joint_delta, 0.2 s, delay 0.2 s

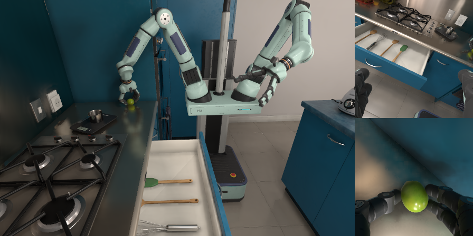R joints 6 13 -69 120 -41 49 169, 97 -663 187, -40 -9 -91, -58 80 18, 40, tips 0 -33 177, 15 29 178, -15 32 178. L joints -13 11 -5 120 36 54 -11, 504 7 390, 15 -81 -57, -88 -37 30, 152, tips 0 92 177, 15 -91 178, -15 -91 178. Torso joints 491. Camera 1334 -354 681, -89 2 -46, 3 100 -2

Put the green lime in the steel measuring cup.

R495497497499496504500484t500506498i500497499m500495499
